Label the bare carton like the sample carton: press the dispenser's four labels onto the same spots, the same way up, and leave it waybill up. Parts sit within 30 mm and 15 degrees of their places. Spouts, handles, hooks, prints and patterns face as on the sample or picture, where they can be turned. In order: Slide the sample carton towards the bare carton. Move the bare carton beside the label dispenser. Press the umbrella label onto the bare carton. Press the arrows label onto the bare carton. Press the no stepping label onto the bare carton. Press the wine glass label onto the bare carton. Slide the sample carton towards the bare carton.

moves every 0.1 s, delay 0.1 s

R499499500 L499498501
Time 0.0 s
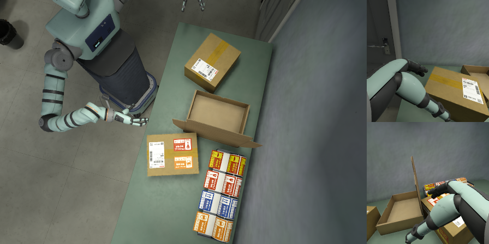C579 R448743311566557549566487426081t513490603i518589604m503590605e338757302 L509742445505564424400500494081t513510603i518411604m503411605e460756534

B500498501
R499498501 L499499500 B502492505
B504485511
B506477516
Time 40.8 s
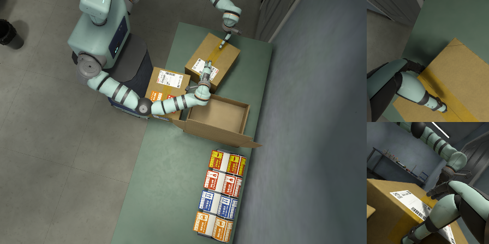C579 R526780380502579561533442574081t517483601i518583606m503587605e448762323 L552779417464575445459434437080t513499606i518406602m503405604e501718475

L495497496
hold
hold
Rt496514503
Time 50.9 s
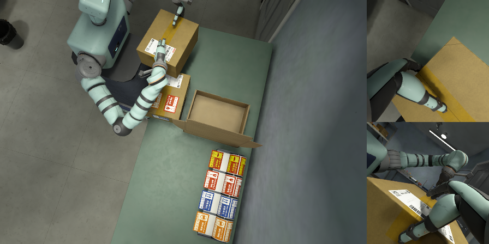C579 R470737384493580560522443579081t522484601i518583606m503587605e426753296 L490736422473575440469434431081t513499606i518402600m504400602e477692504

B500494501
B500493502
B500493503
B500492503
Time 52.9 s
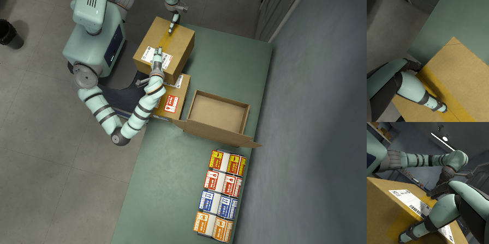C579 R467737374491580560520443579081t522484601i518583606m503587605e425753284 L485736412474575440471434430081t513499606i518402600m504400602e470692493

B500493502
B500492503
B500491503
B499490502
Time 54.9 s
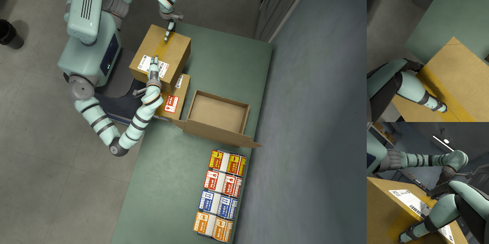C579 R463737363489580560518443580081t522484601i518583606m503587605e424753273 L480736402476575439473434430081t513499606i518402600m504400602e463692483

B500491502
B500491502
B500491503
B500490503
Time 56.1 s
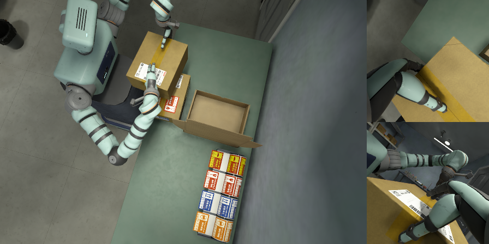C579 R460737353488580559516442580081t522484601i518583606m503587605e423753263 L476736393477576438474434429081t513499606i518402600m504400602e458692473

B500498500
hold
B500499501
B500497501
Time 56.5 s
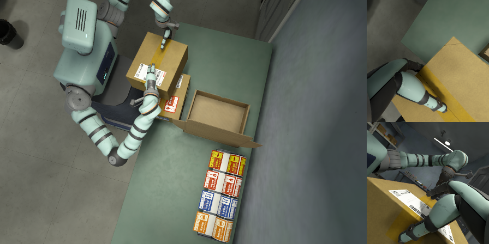C579 R460737353488580559516442580081t522484601i518583606m503587605e423753262 L476736392478576438474434429081t513499606i518402600m504400602e457692473

B500495501
B500494502
B500493502
B500492502
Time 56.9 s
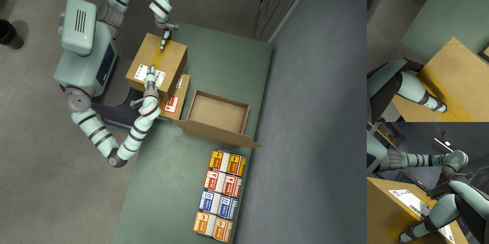C579 R459737351488580559515443580081t522484601i518583606m503587605e423753260 L475736391478575438475434429081t513499606i518402600m504400602e456692471

B500491503
B500491503
B500490503
B500490503
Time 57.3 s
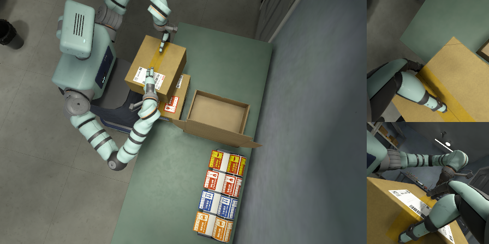C579 R458737348487580559515443581081t522484601i518583606m503587605e423753257 L474736388478575438475434429081t513499606i518402600m504400602e454692468

B500490503
B500491502
B500492502
B499493502
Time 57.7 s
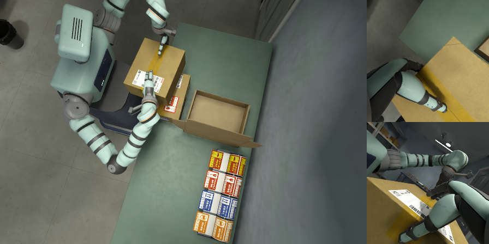C579 R457737344487580559514442581081t522484601i518583606m503587605e422753253 L473736384479576438476434428081t513499606i518402600m504400602e453692465

B499493502
B500495502
B500497501
B500498500
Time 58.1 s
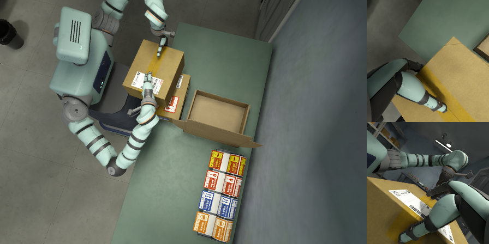C579 R456737342486580559513442581081t522484601i518583606m503587605e422753251 L472736382479576438476435428081t513499606i518402600m504400602e451692462

hold
B500499501
B500497501
B500495501
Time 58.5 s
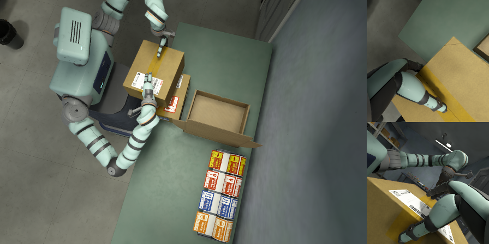C579 R457737342486580559513443581081t522484601i518583606m503587605e422753250 L472736382479575438477434428081t513499606i518402600m504400602e451692462

B500494502
B500493502
B500492502
B500491503
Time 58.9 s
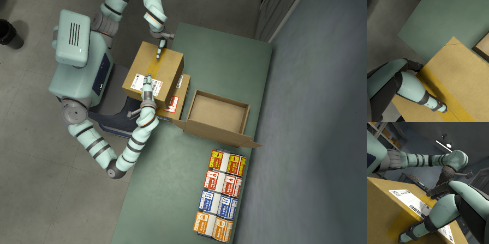C579 R456737340486580559513443581081t522484601i518583606m503587605e422753248 L471736380480576438477434428081t513499606i518402600m504400602e450692460

B500490503
B500490503
B500490503
B500490503
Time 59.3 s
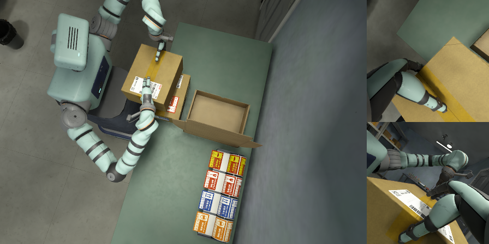C579 R455737336485580559512442581081t522484601i518583606m503587605e422753244 L470736376480576438478434428081t513499606i518402600m504400602e448692456

B500491502
B500492502
B500493502
B500494502
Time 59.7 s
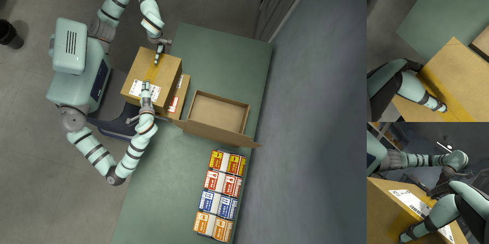C579 R454737333485580559512442581081t522484601i518583606m503587605e422753241 L469736373481576437478434428081t513499606i518402600m504400602e446692453

B500495502
B500496501
hold
hold
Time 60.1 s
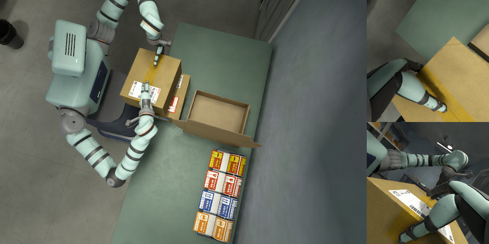C579 R454737331485580559511442581081t522484601i518583606m503587605e422753239 L468736372481576437478434428081t513499606i518402600m504400602e445692451

B500499501
B500497501
B500496501
B500495501
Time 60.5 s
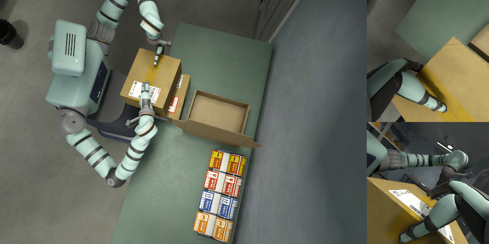C579 R454737331484580558511443581081t522484601i518583606m503587605e422753238 L468736372481575437479434428081t513499606i518402600m504400602e445692451

B500493502
B500492502
B500492503
B500491503
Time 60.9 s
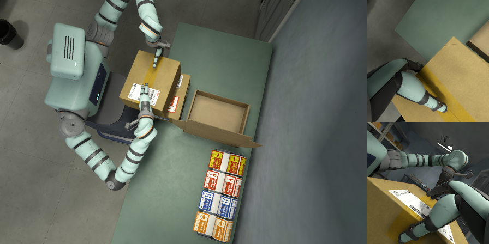C579 R453737328484580558511442581081t522484601i518583606m503587605e422753236 L467736369481576437479434427081t513499606i518402600m504400602e444692448

B500490503
B500490503
B500490503
B500490502
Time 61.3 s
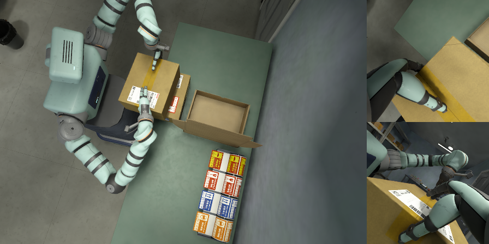C579 R453737325484580558510443581081t522484601i518583606m503587605e422753232 L466736366482576437480434427081t513499606i518402600m504400602e442692445

B500490502
B500491503
B500491503
B500492502
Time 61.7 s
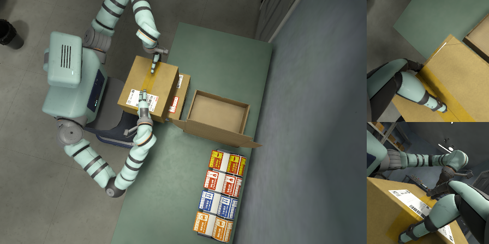C579 R452737321483580558509442581081t522484601i518583606m503587605e422753228 L465736362483576437480434427081t513499606i518402600m504400602e440692441

B500493502
B500494502
B500495502
B500497501
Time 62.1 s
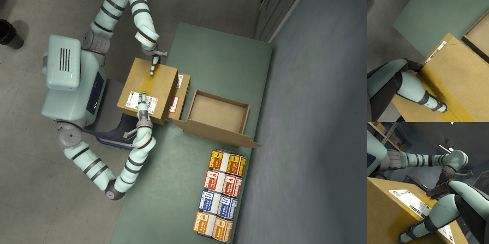C579 R451737319483580558509442581081t522484601i518583606m503587605e422753225 L464736360483576437481434427081t513499606i518402600m504400602e439692438

B500498500
hold
B500499500
B500498501
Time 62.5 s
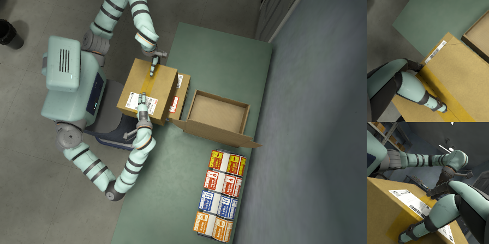C579 R451737318483580558509442581081t522484601i518583606m503587605e422753224 L464736359483576437481434427081t513499606i518402600m504400602e438692438

B500496502
B500494502
B500493502
B500492502
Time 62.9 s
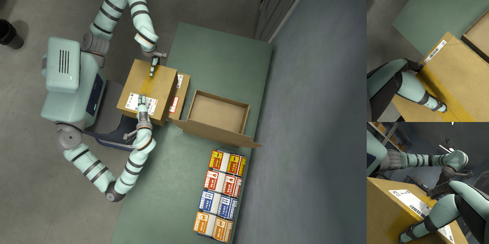C579 R451737317482580558508443581081t522484601i518583606m503587605e423753223 L464736358483575437481434427081t513499606i518402600m504400602e438692436

B499492502
B499491502
B500490503
B500490503
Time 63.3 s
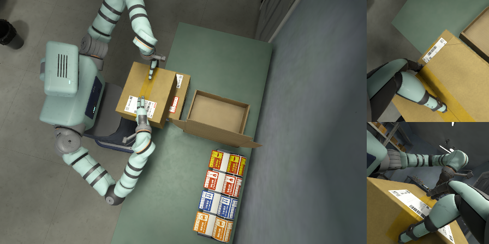C579 R450737314482580558508443581081t522484601i518583606m503587605e422753220 L462736355484575436482434427081t513499606i518402600m504400602e436692433

B500490503
B500490503
B500491503
B500492502
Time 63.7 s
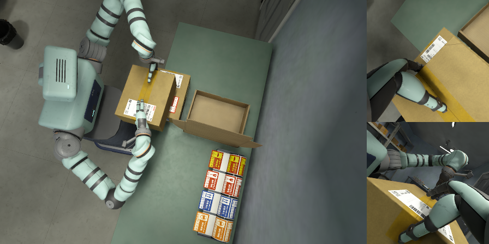C579 R450737310481580558507442581081t522484601i518583606m503587605e423753216 L462736351484576436482434427081t513499606i518402600m504400602e434692429

B500493502
B500494502
B500495501
hold
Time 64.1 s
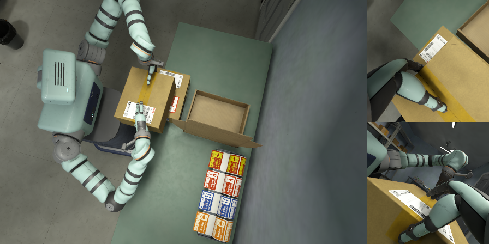C579 R449737308481580558506442582081t522484601i518583606m503587605e423753213 L461736349485576436483434426081t513499606i518402600m504400602e433692427

B500499501
hold
B500498500
B500497500
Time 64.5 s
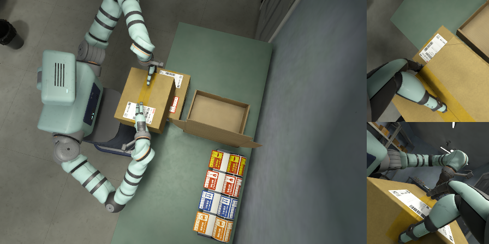C579 R449737307481580558506443582081t522484601i518583606m503587605e423753212 L461736348485575436483434426081t513499606i518402600m504400602e433692426

B500495502
B500494502
B500493502
B500492502
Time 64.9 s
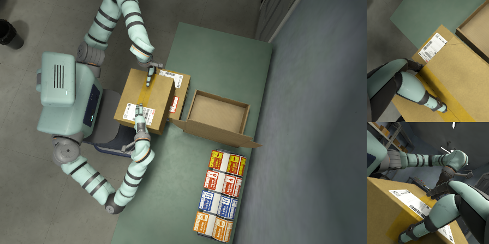C579 R449737305481580557506443582081t522484601i518583606m503587605e423753211 L460736347485576436483434426081t513499606i518402600m504400602e432692424

B500491503
B500490503
B500490503
B500490503
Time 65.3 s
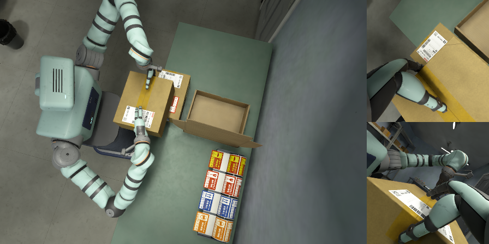C579 R448737302480580557505443582081t522484601i518583606m503587605e423753207 L459736343486575436484434426081t513499606i518402600m504400602e431692421

B500490503
B500490502
B500491502
B500493502
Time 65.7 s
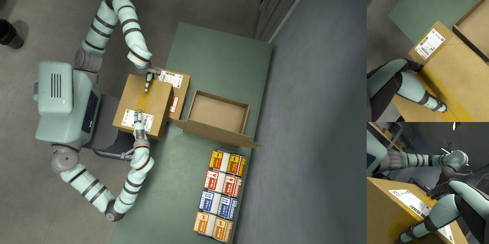C579 R448737298480580557505442582081t522484601i518583606m503587605e424753203 L459736340486576436484434426081t513499606i518402600m504400602e429692417

B500494502
B500495502
B500496501
B500497501
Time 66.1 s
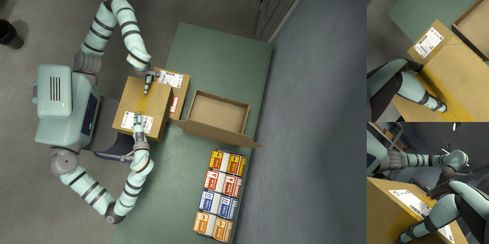C579 R448737296479580557504442582081t522484601i518583606m503587605e424753201 L458736338487576436485434426081t513499606i518402600m504400602e428692415

hold
hold
B500499500
B500497500
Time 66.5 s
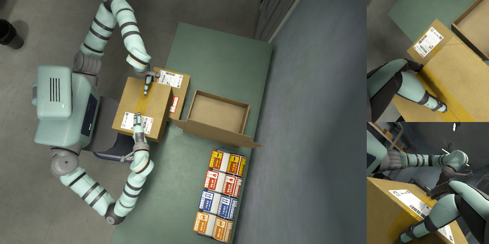C579 R447737296479580557504442582081t522484601i518583606m503587605e424753200 L458736337487576436485434426081t513499606i518402600m504400602e428692414

B500496501
B500495502
B500494502
B500493502
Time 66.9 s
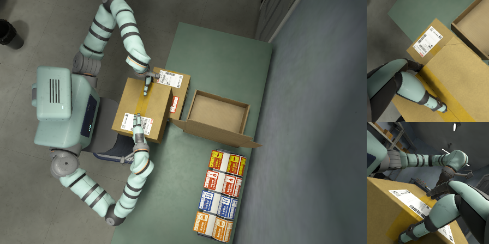C579 R447737294479580557504443582081t522484601i518583606m503587605e424753199 L458736336487575436485434426081t513499606i518402600m504400602e427692413

B500492502
B500491502
B500490503
B499489503
